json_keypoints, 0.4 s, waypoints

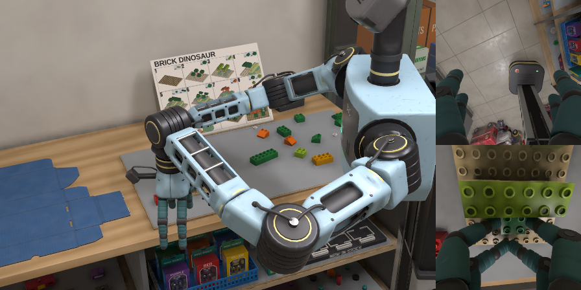R 527 -305 34, -7 -2 -100, -93 -37 7, 24, tips 19 -14 128, 19 26 131, -19 5 127, -19 -5 126. L 488 231 297, 0 0 -100, 0 -100 0, 112, tips 19 66 131, 19 -66 131, -19 -66 131, -19 66 131. Base. Camera 322 1175 1012, 7 -87 -49, -100 -6 -4
{"right": {"points": [534.7, -303.0, 153.5, 547.0, -296.8, 32.3, 506.2, -313.2, 35.3], "thumb": [18.9, -13.9, 128.3], "index": [18.6, 26.3, 130.8], "middle": [-18.6, 4.8, 126.6], "ring": [-18.6, -4.6, 126.4]}, "left": {"points": [487.7, 230.7, 416.8, 487.6, 164.7, 296.9, 487.6, 296.4, 296.7], "thumb": [18.6, 66.1, 131.0], "index": [18.6, -66.1, 131.0], "middle": [-18.6, -66.1, 131.0], "ring": [-18.6, 66.2, 131.0]}, "base": [0.0, 0.0, 0.000]}

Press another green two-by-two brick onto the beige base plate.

{"right": {"points": [535.1, -303.3, 153.7, 552.6, -294.7, 32.2, 501.9, -315.1, 35.7], "thumb": [18.9, -22.1, 129.4], "index": [18.6, 34.2, 131.1], "middle": [-18.6, 15.8, 128.2], "ring": [-18.6, -15.8, 128.1]}, "left": {"points": [490.1, 229.1, 416.4, 489.9, 163.3, 296.4, 489.9, 295.0, 296.4]}, "base": [-0.1, 0.0, 0.000]}
